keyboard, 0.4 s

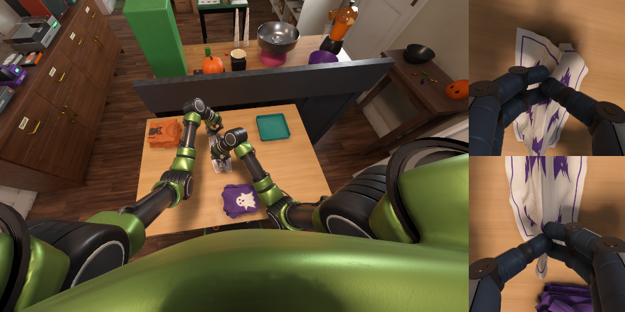R -69 756 357, -3 99 14, 97 0 25, 0, tips 0 -4 141, 12 6 144, -12 5 144. L -111 756 525, 0 100 5, 97 -1 25, 0, tips 0 4 141, 12 -7 144, -12 -5 144. Base. Camera 862, 0 90 44, 100 0 0

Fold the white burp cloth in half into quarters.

R> d27 r31 w22 i9 q10 l2 L> a5 r31 w9 i6 q11 l3
